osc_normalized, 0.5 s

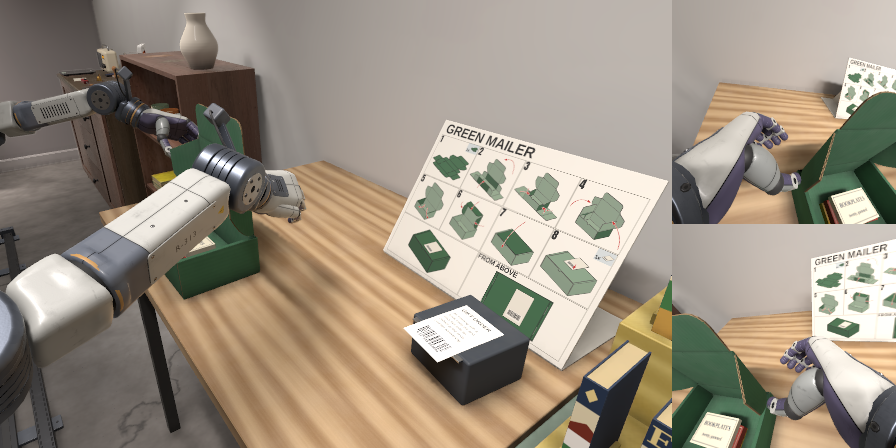R 570 -250 973, 10 75 -65, 99 -14 -2, 55, tips 15 12 124, 21 82 125, 4 82 125, -12 82 121, -28 85 109. L 590 106 972, 1 -76 -64, -100 -3 2, 54, tips 15 -12 125, 21 -81 125, 4 -82 125, -12 -82 122, -28 -85 110. Base. Camera 209 -900 1293, 56 70 -44, 78 -63 0

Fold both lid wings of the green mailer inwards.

[0.020, 0.284, 0.002, 0.016, -0.004, 0.217, -0.17, -0.001, 0.006, 0.000, 0.001, 0.006, 0.000, 0.000, -0.002, 0.000, 0.000, -0.002, 0.000, 0.000, 0.000, 0.000, -0.014, -0.282, 0.003, 0.000, 0.004, -0.186, -0.17, 0.005, -0.006, 0.000, 0.000, 0.006, 0.000, 0.000, 0.000, 0.000, 0.000, 0.006, 0.000, 0.000, 0.000, 0.000, 0.000, 0.000, 0.000]
